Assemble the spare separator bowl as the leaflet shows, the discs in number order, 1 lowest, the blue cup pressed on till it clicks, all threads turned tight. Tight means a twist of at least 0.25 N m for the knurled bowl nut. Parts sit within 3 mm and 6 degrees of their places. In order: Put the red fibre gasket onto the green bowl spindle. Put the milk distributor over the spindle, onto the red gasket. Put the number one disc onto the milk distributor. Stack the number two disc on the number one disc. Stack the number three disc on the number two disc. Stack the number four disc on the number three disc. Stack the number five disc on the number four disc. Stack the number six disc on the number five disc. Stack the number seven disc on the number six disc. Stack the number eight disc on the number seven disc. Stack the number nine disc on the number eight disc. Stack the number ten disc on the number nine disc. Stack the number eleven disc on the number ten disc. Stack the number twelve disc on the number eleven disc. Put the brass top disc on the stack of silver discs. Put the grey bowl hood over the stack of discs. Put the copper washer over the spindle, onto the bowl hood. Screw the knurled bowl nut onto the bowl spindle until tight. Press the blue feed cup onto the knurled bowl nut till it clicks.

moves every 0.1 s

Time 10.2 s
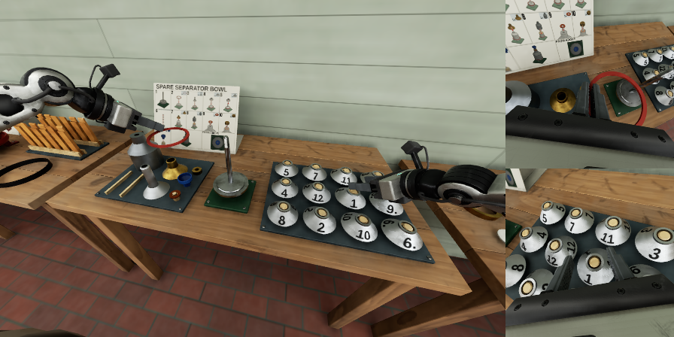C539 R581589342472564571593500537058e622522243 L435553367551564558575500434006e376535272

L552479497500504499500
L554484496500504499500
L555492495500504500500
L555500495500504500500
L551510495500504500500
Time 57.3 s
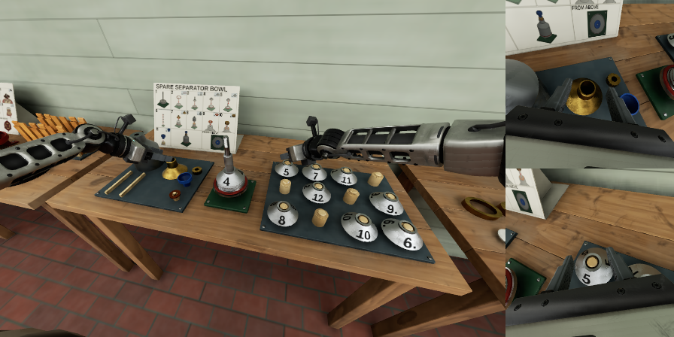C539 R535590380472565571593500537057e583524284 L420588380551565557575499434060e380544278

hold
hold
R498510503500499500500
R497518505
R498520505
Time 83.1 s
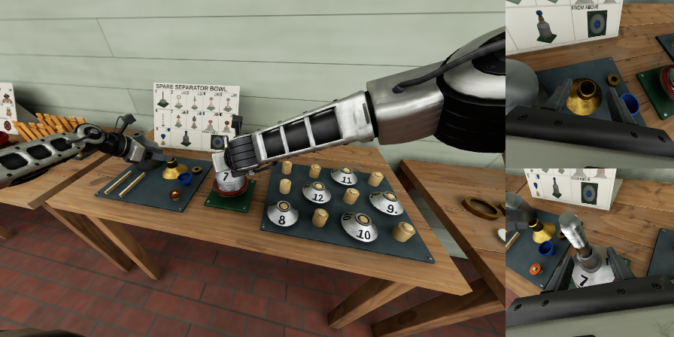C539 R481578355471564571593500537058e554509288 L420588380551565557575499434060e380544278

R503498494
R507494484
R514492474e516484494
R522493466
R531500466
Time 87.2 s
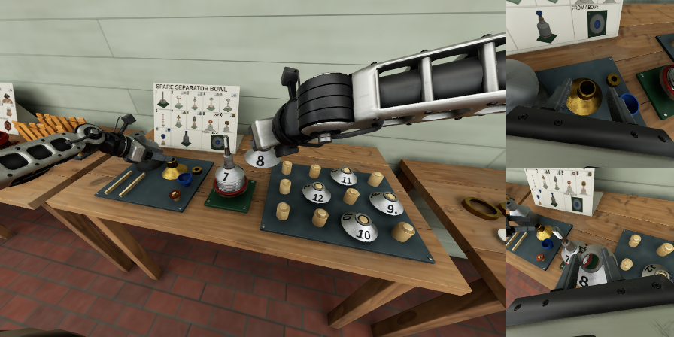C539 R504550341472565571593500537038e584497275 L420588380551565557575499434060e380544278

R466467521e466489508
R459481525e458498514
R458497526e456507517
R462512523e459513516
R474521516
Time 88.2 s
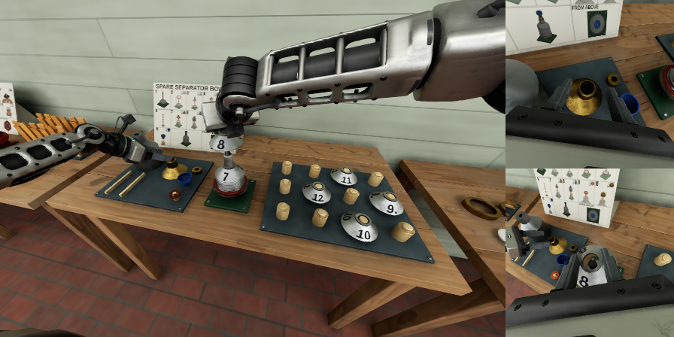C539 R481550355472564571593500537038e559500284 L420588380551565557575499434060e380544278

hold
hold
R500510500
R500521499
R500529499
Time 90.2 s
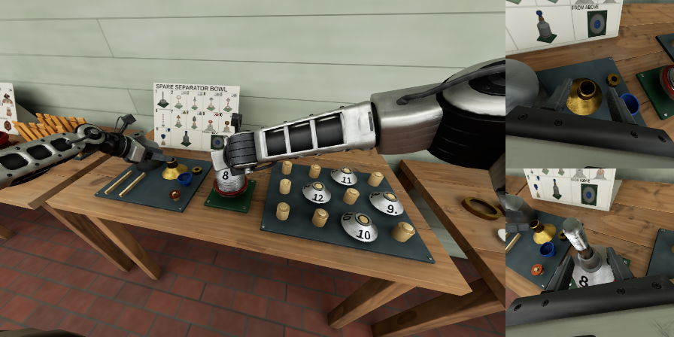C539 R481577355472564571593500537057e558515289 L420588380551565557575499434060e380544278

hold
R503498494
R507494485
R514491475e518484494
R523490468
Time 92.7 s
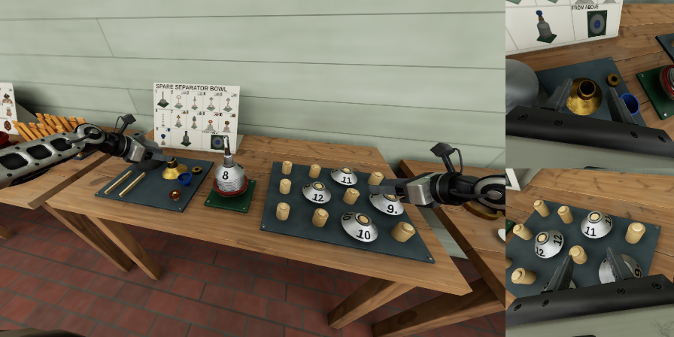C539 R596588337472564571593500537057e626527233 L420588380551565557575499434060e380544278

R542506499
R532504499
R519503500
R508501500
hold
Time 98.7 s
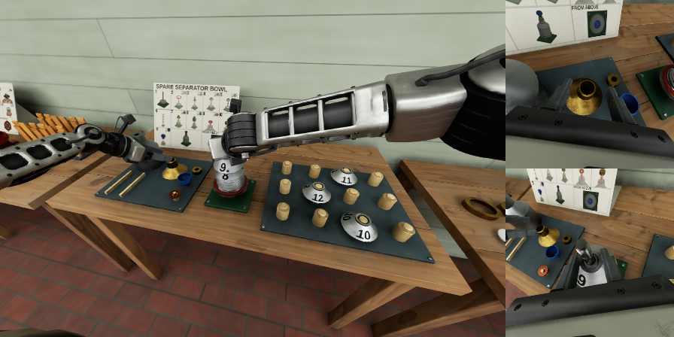C539 R481571355472565571593500537038e559511288 L420588380551565557575499434060e380544278

R500518500
R500514500
R500508500
hold
hold
R500500500500500500520
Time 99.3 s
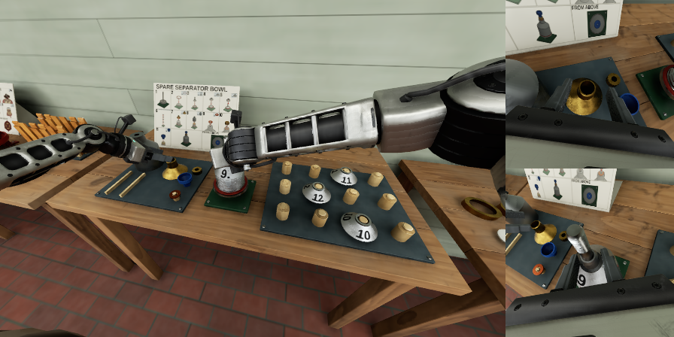C539 R481576355472565571593500537038e558515289 L420589380551565557575499434060e380544278

hold
hold
hold
R501499498
R505496489
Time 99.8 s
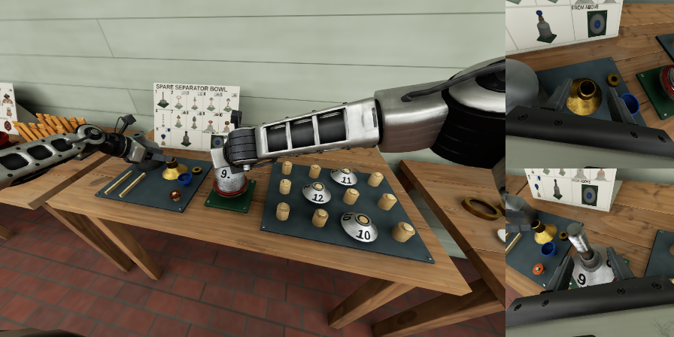C539 R481575354472565571593500537058e558514289 L420589380551565557575499434060e380544278

R511493478
R521491468
R530493465e535484489
R541500471e540490487
R550507480e545499485
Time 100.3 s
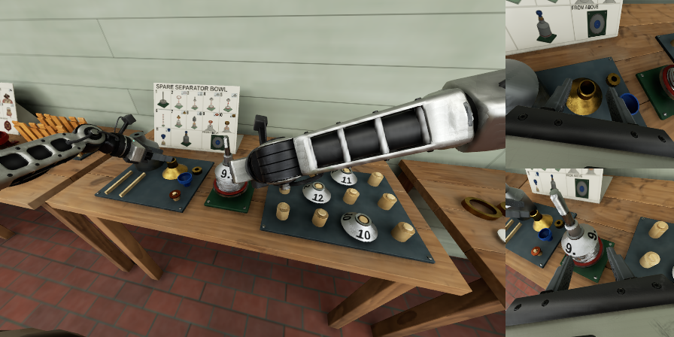C539 R497573338472565571593500537058e574509285 L420588380551565557575499434060e380544278

R554511485e548504482
R554512486e548505478
R554512485e547506473
R554512485e545507469
R553511486e547514464
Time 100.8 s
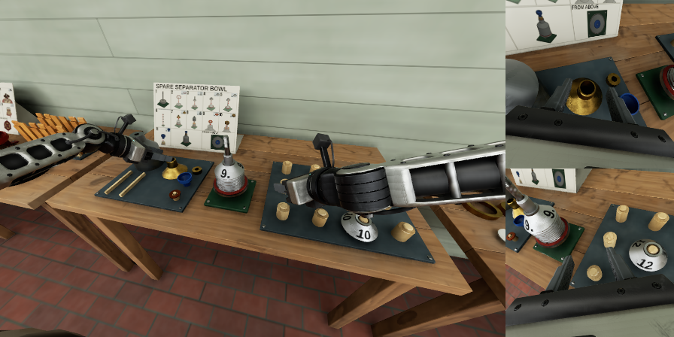C539 R526579330472565571593500537058e600511271 L420588380551565557575499434060e380544278

R553511486e548526458
R554512485e545528451
R554511486e539527446
R553511486e532525443
R553511486e525519442
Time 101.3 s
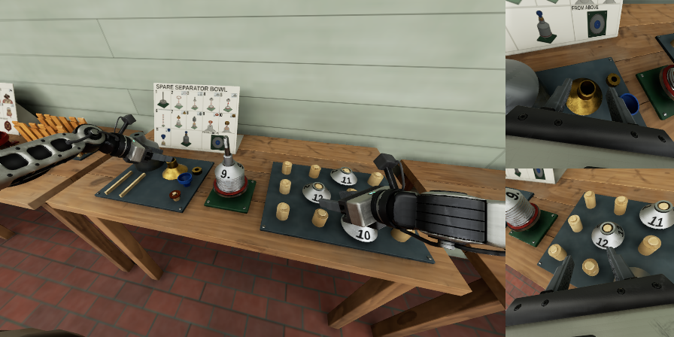C539 R554585322472565571593500537058e622525244 L420589380551565557575499434060e380544278

R552511486e517513445
R550511487
R539509490
R527505493
R514502497500500500500
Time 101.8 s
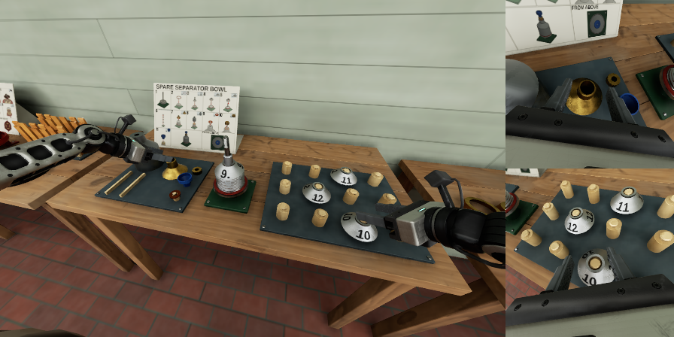C539 R574589316472565571593500537058e627529221 L420589380551565557575499434060e380544278

R505501499
R501501500
hold
R500502501
R499510503
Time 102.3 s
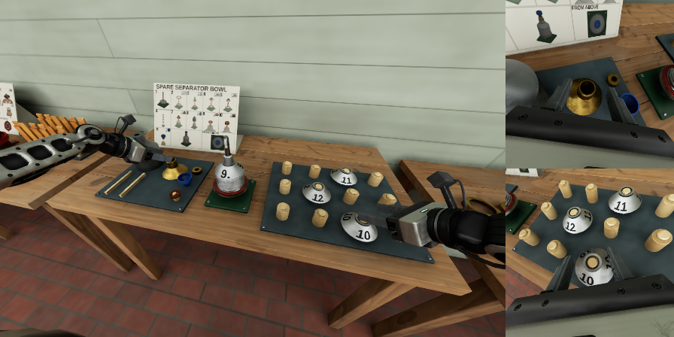C539 R575590316472565571593500537058e627529220 L420589380551565557575499434060e380544278

R497518505
R497519504
R499515502
R500508500
hold
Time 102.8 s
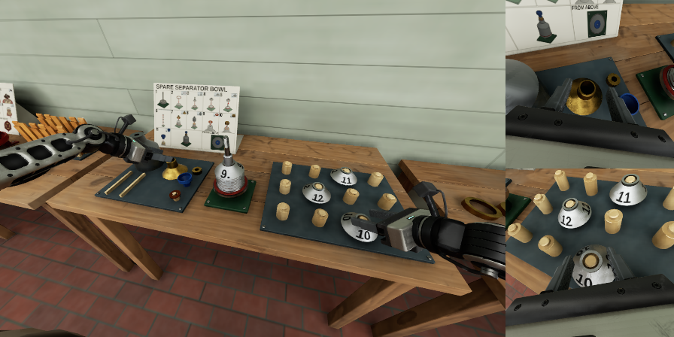C539 R575598317472565571593500537058e627532224 L420589380551565557575499434060e380544278

hold
R500500500500500500460
R500500500500500500460
R500500500500500500460
R500500500500500500490
R500498500500500500490
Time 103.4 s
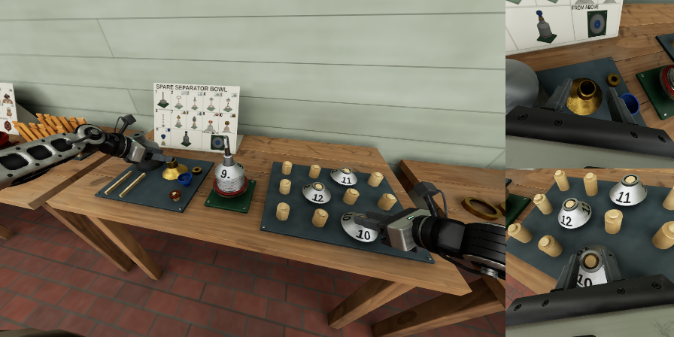C539 R575598317472565571593500537038e627532224 L420589380551565557575499434060e380544278

R500488500500500500490
R498476501
R491467504
R481464507
R468467512
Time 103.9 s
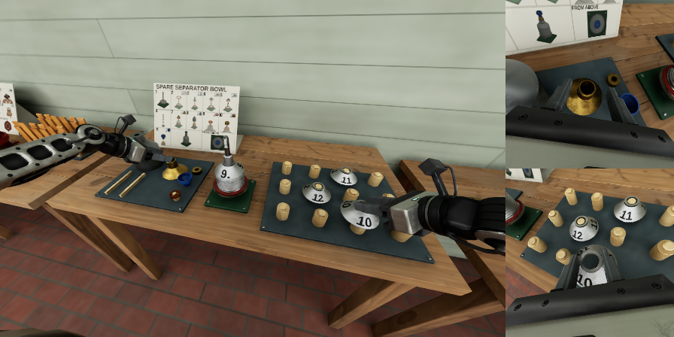C539 R569583320472565571593500537038e627528225 L420589380551565557575499434060e380544278

R459471516
R454474518e487485546
R454474518e483483547
R455474518e480483545
R455474518e475483544
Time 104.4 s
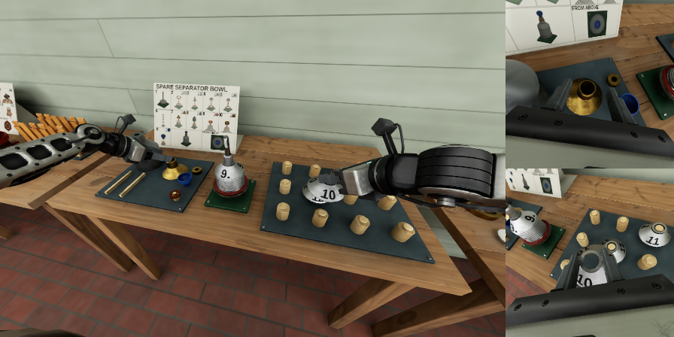C539 R547570329472565571593500537038e620520248 L420588380551565557575500434060e380544278

R454474518e471482542
R454474518e468481539
R455474517e466481535
R455474517e463482532
R455474517e461483528
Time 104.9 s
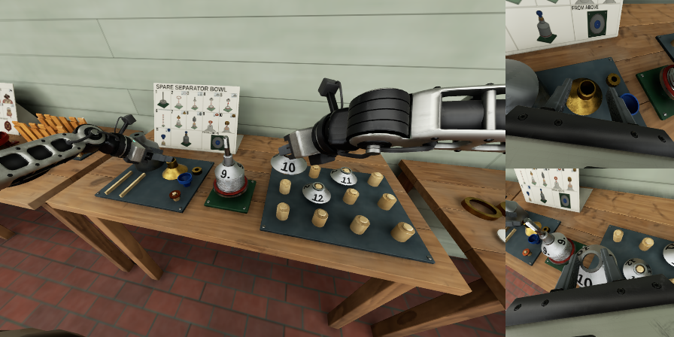C539 R520555339472565571593500537038e602510269 L420589380551565557575499434060e380544278

R455474518e459484525
R455474518e458485522
R454475518e456487520
R452481518e453493519
R451488519e451497517
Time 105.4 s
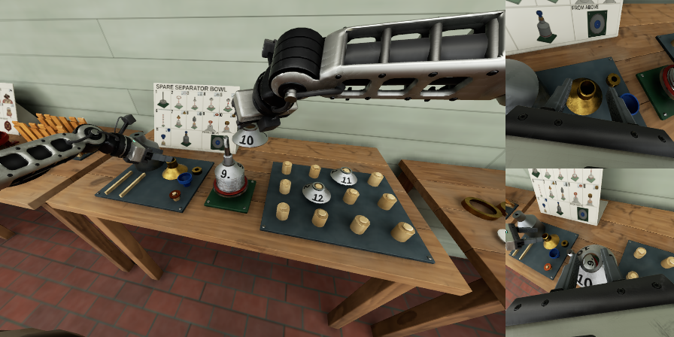C539 R495543350472565570593500537038e579503281 L420589380551565557575499434060e380544278

R454501518e453503515
R460511515
R475519510
R491521504
R500514501
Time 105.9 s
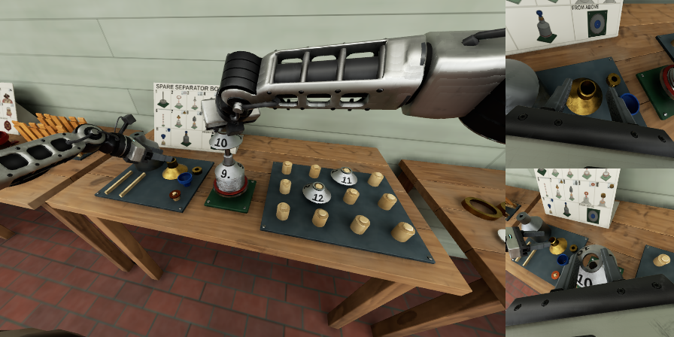C539 R481550355472565571593500537038e562507287 L420588380551565557575499434060e380544278

hold
hold
hold
R501511499
R501523498
R500532499
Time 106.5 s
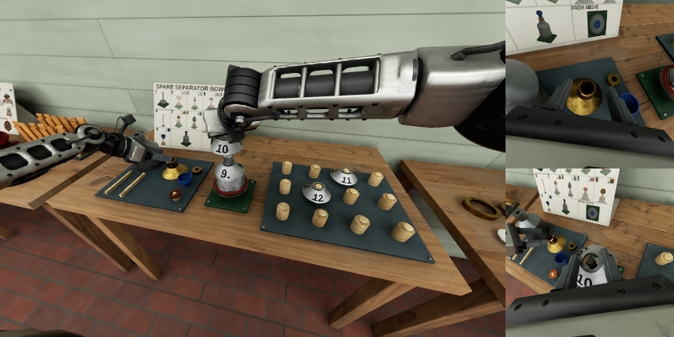C539 R481555355472565571593500537038e562510288 L420588380551565557575499434060e380544278

R500533499
R500528499e497510503
R500520500e497507502
R500517500
R500518500
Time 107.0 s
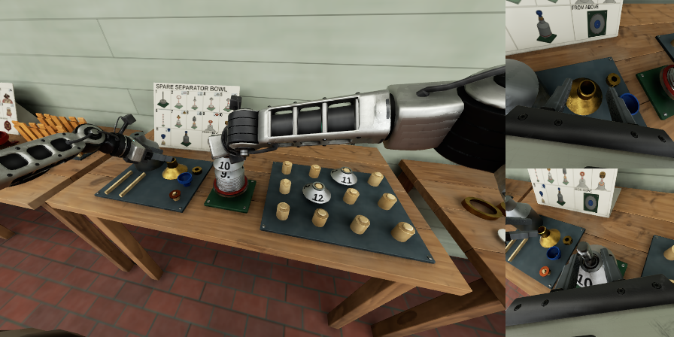C539 R481569355472565571593500537038e561516289 L420588380551565557575499434060e380544278

R500516500
R500512499
R500507499
hold
R500501500
hold
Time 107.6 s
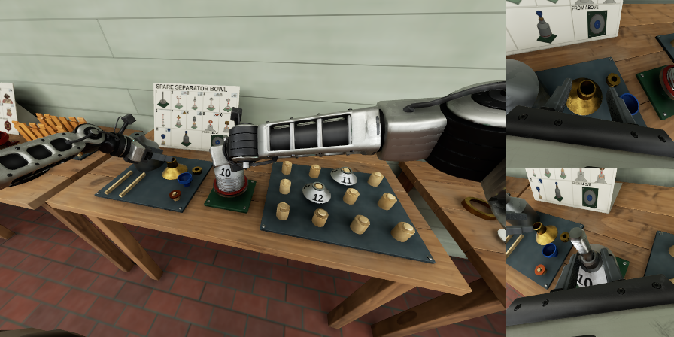C539 R481574355472564571593500537038e561520290 L420588380551565557575499434060e380544278

R500501500499500500520
hold
hold
hold
R501499498
R505496489
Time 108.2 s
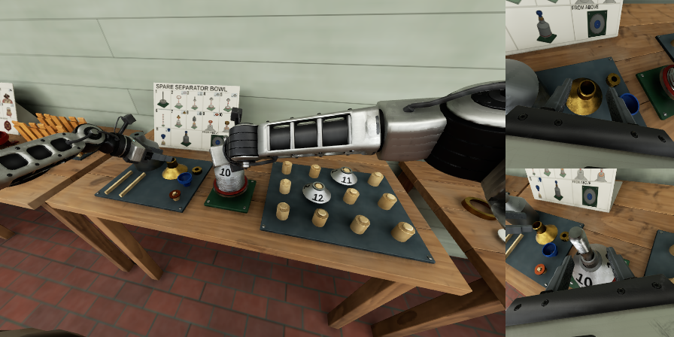C539 R481574355472565570593500537058e561520290 L420588380551565557575499434060e380544278

R511492480
R522491474
R533494475e535488490
R544500490e541493487
R550507506e541501486
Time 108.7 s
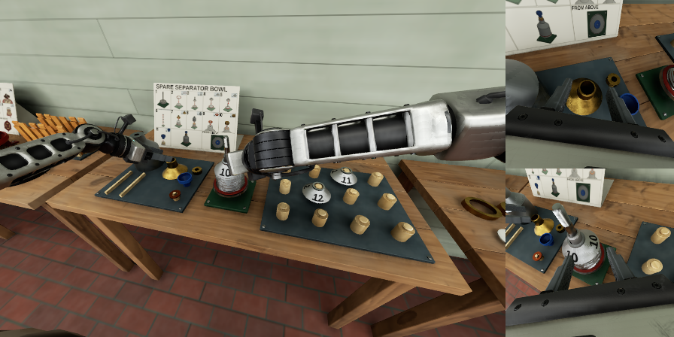C539 R495571344471565571593500537058e577515286 L420588380551564557575499434060e380544278

R553511514e540504484
R553511515e538504482
R554511515e535505481
R554511515e531505481
R553511515e527503481
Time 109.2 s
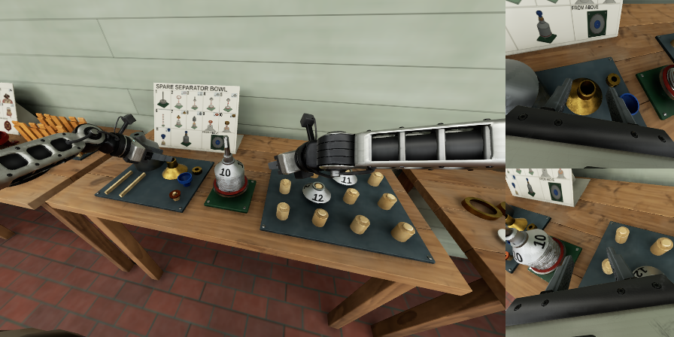C539 R524577351471565570593500537058e597518276 L420588380551565557575499434060e380544278

R552511515e523503482
R553511515e520502483
R553510515e515499486
R553510515e511496488
R552511515e510502490
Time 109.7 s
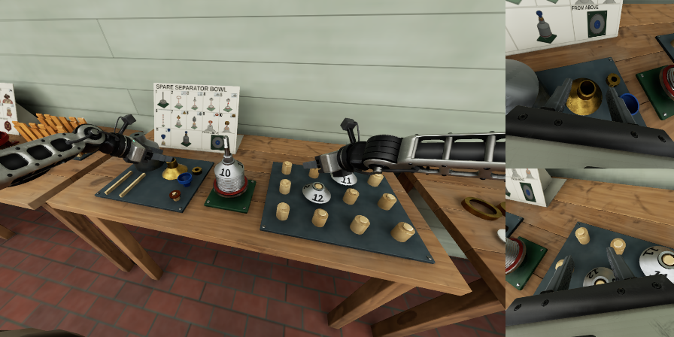C539 R552583359471565570593501537058e606518267 L420588380551565557575499434060e380544278

R552511515e511511491
R551510515e513523490
R550510514e513530489
R548510513
R539508511
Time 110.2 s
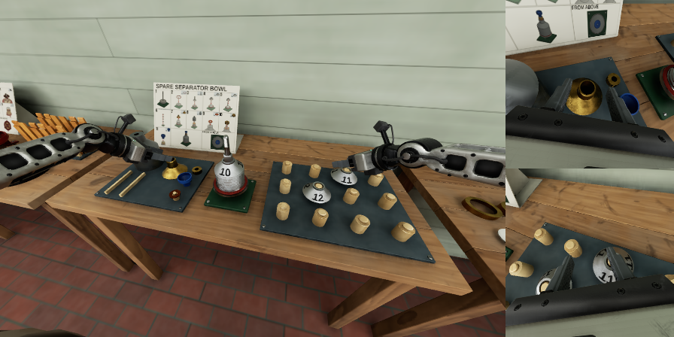C539 R580588366472565571593501537058e612529262 L420588380551565557575499434060e380544278

R528506507
R514503504
hold
R499500501501500500500
hold
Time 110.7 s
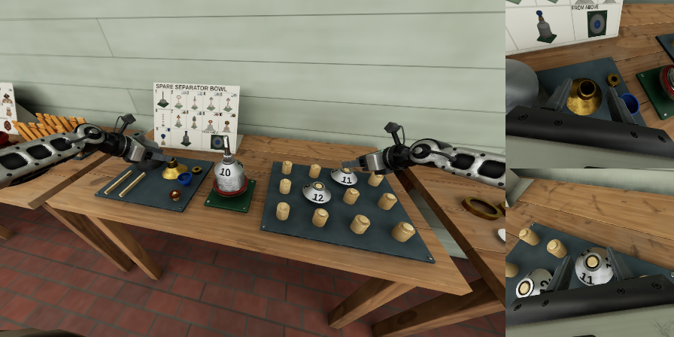C539 R587590368472565571593500537058e613534261 L420588380551565557575499434060e380544278

hold
R499508503
R498517505
R497519504
R499515502
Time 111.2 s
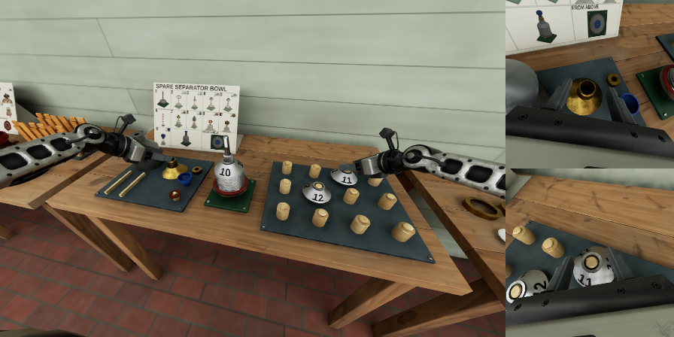C539 R587595370471565571593500537058e611538263 L420588380551565557575499434060e380544278

R500508501
hold
hold
hold
R500500500500500500460
R500500500500500500460
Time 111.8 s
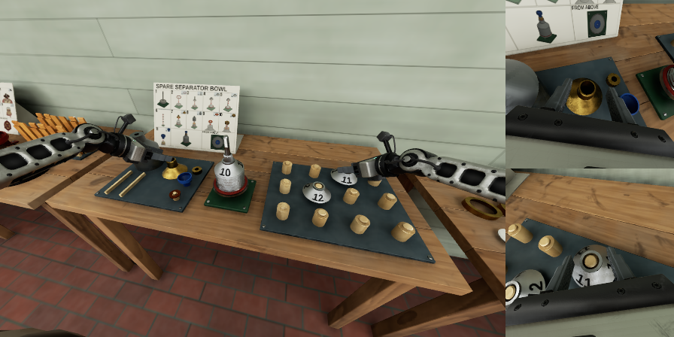C539 R587597370472564571593500537046e611539263 L420588380551565557575499434060e380544278

R500500500500500500460
R500500500500500500490
R500493500500500500490
R500482500500500500490
R496472500
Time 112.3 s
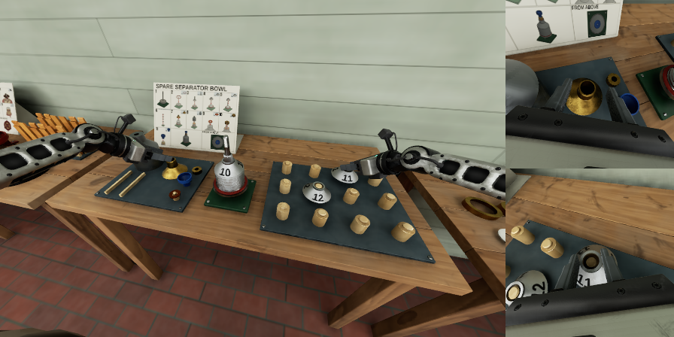C539 R587594370472564571593500537038e611537263 L420588380551565557575499434060e380544278

R487467498
R476466496
R463471494
R455475493
R452477493e486464509
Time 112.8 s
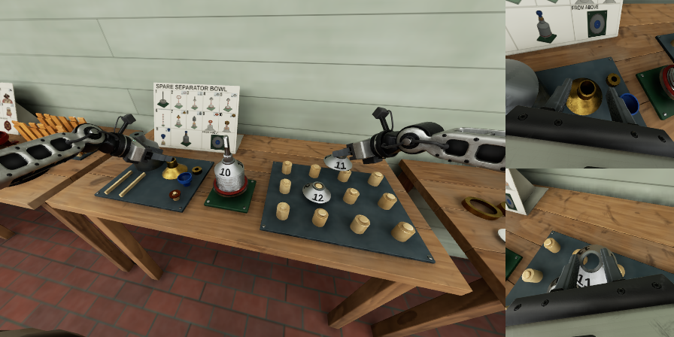C539 R572578368472564571593500537038e610522264 L420588380551565557575499434060e380544278

R453477493e483466510
R453477492e483472509
R453477492
R453476493
R453476493
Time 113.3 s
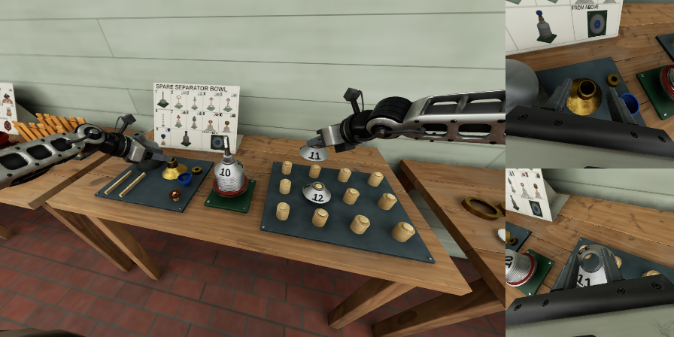C539 R549566365472564571593500537038e601508269 L420588380551565557575499434060e380544278

R453476493
R453477493e475482510
R453477493
R453477492
R454477493
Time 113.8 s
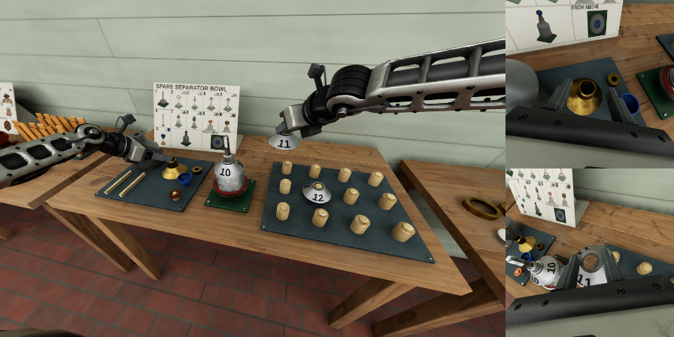C539 R523554361471564571593500537038e588499274 L420588380551565557575499434060e380544278

R453476493
R452477493e465484507
R451481492
R451487492
R452497493
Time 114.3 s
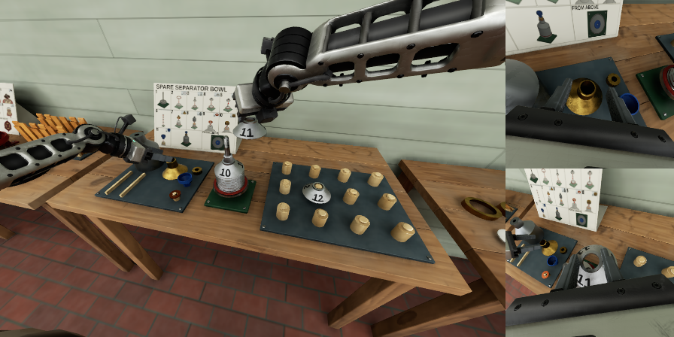C539 R495542357471565571593500537038e569493279 L420589380551565557575499434060e380544278

R456508494
R467517495
R484521497
R497517499e493503502
R500508500e497500500
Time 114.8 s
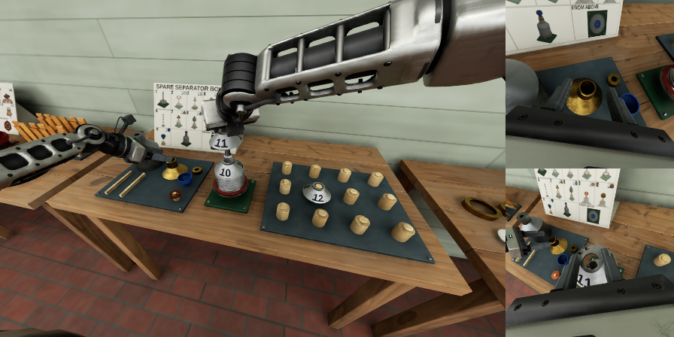C539 R481550355471564571593500537038e557496282 L420589380551565557575499434060e380544278

R500501500
hold
hold
R501511499
R501523499
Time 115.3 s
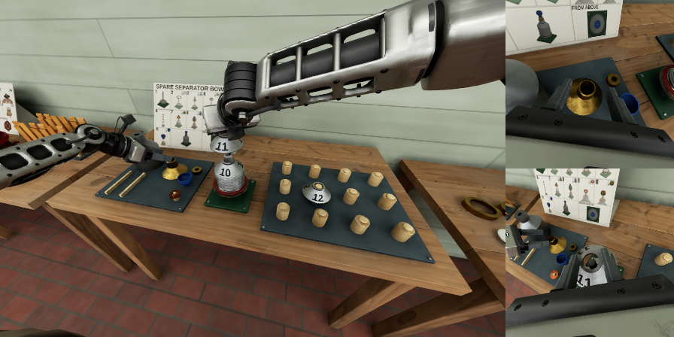C539 R481553355471565571593500537038e557496282 L420588380551565557575499434060e380544278

R501532499
R501534499
R500528500
R500520500
R500515500e496505502
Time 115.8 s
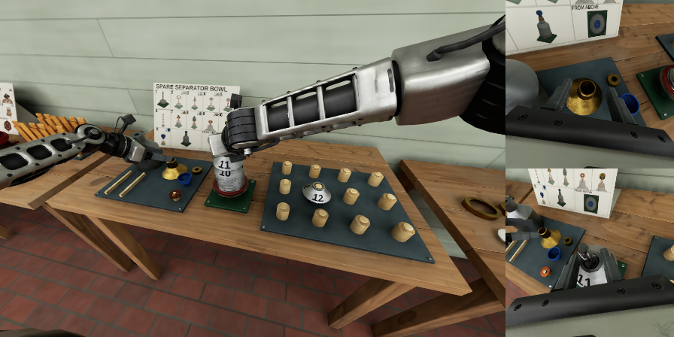C539 R481568355471564571593500537038e556504286 L420588380551565557575499434060e380544278

R500513500500500499500e496505502
R500512500e498506502
R501511500
R500506500
hold
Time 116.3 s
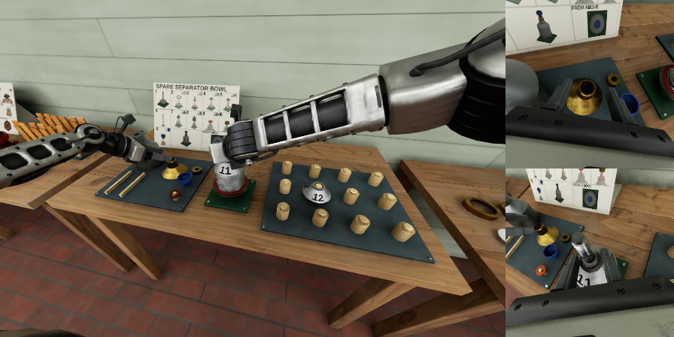C539 R481572355472564571593500537038e555506287 L420588380551565557575499434060e380544278

hold
R501501500500500500520
hold
hold
hold
R500499498
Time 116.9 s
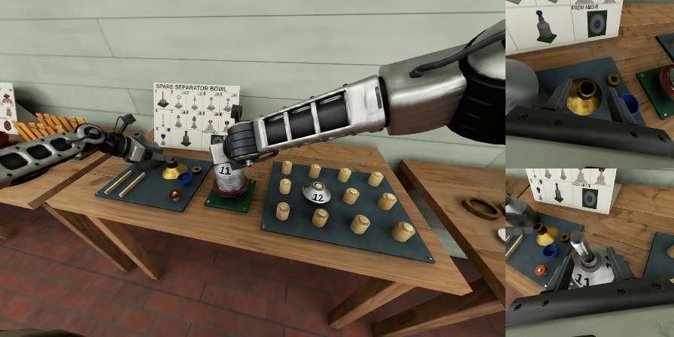C539 R481572355472564571593500537058e555506287 L420588380551565557575499434060e380544278

R504496490
R509493481
R517492473
R526494470e528484490
R537501481e533492491
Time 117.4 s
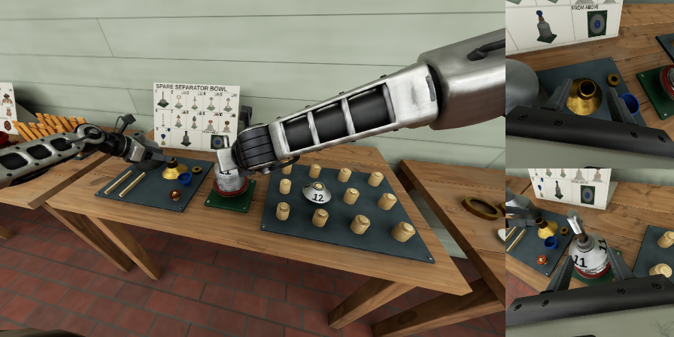C539 R488569344472564571593500537058e564501284 L420588380551565557575499434060e380544278

R545510496e538501492
R549516504e539508492
R548516505e539509490
R548515505e537510488
R549515506e539516486
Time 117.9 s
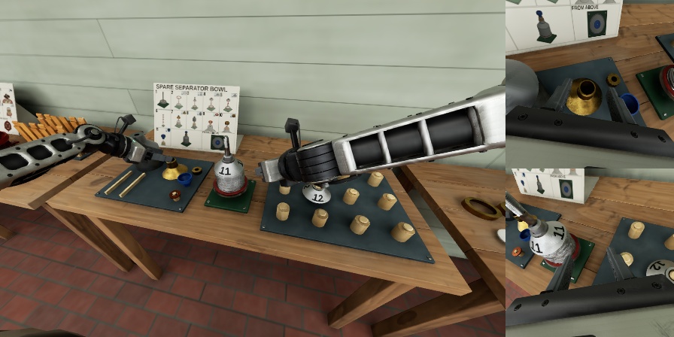C539 R513576344471564571593500537058e585504278 L420589380551565557575499434060e380544278

R549516505e544526483
R549515505e543529480
R548515506e538527478
R548515506e531524478
R546515506e526519478
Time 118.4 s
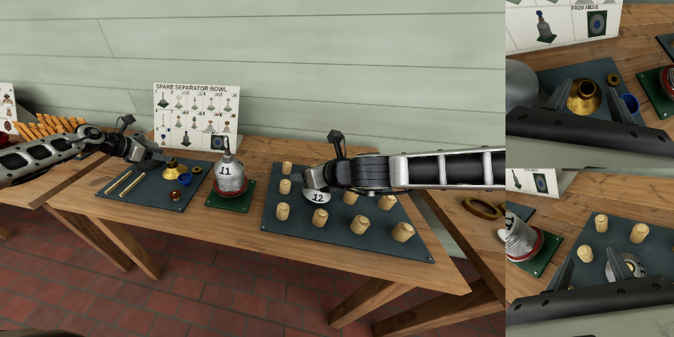C539 R540585347472564571593500537058e606518267 L420588380551565557575499434060e380544278

R543513505e521516480
R534510504e515511484
R523507502e509505489
R511504501e504502495
Re501500499
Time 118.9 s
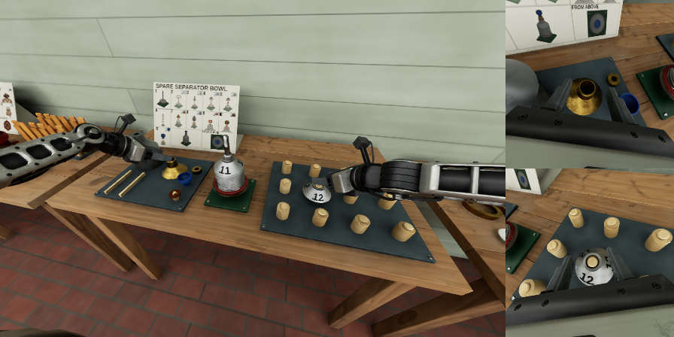C539 R555589348471564571593500537058e613522260 L420588380551565557575499434060e380544278

hold
hold
hold
R500500500
R499505502
R497514504
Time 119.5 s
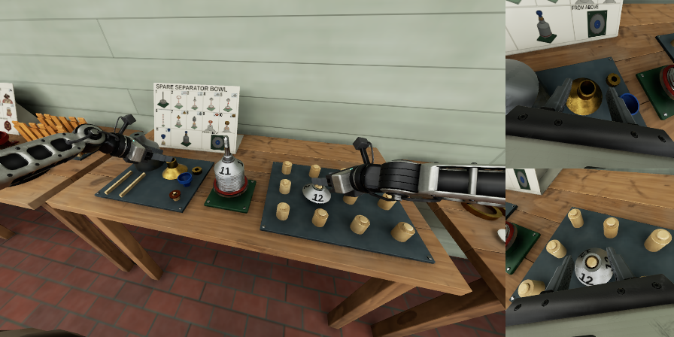C539 R555590348472564571593500537058e613523260 L420588380551565557575499434060e380544278

R496519505
R498517504
R500511501
R500505500
hold
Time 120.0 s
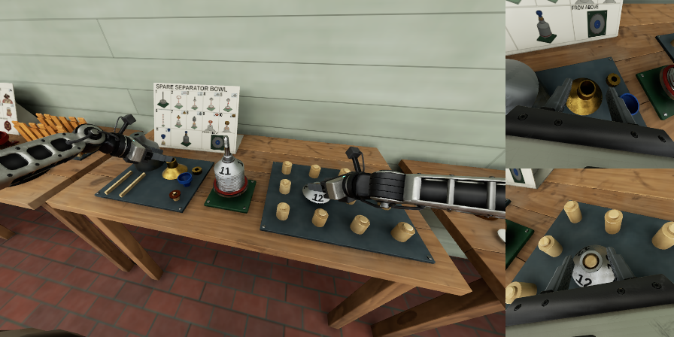C539 R554598350472564571593500537058e612530262 L420588380551565557575499434060e380544278

hold
hold
R500500500499500500460
R500500500499500500460
R500499500500500500460
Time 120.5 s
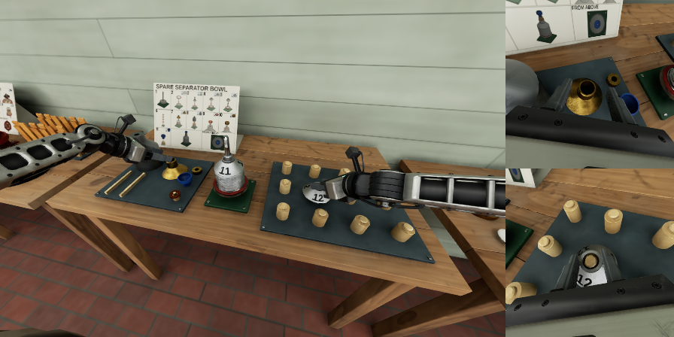C539 R554598350472565570593500537038e612529262 L420588380551565557575499434060e380544278

R500499500501500500490
R500494500500500500490
R500483500500500500490
R496472500e498478500
R491464500e495471501
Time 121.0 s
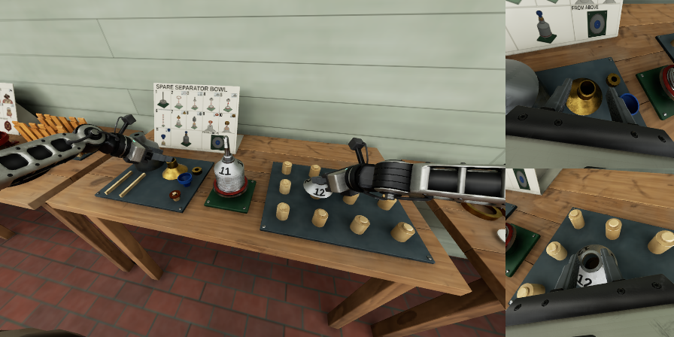C539 R553589350472564571593500537038e612525262 L420589380551565557575499434060e380544278

R482462501e491470504
R471463502
R463465503
R460465503
R461466503e476477514
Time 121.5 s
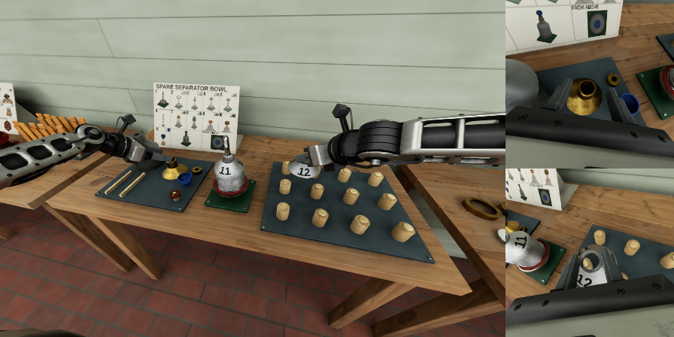C539 R536569351472565571593500537038e604511267 L420588380551565557575499434060e380544278

R461465503
R461465502
R461466502
R461466503e470479509
R461465503
